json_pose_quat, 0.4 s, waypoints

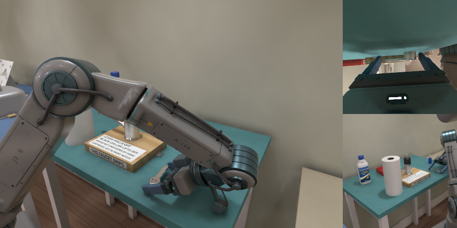R 422 -174 18, -13 86 -49, -99 -15 0, 104. Camera 100 -495 385, 69 61 -38, 67 -75 1
{"arm": {"position": [0.422, -0.174, 0.018], "rotation": [0.328, -0.658, 0.561, 0.381], "gripper": 0.104}}

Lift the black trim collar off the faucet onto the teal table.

{"arm": {"position": [0.421, -0.174, 0.152], "rotation": [0.300, -0.676, 0.577, 0.346]}}
